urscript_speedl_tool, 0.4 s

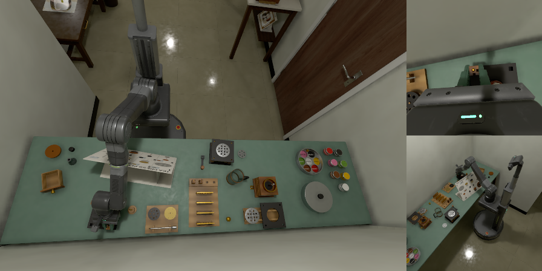R -323 1125 -75, -4 84 -54, -100 1 9, 19. Base. Camera 2003, 13 92 37, 99 -14 0

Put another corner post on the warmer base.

speedl(in_tool([-0.014, 0.001, 0.027, 0.00, 0.00, 0.00]), a=5)
rq_move(255)
set_base([0.000, 0.000, 0.000])
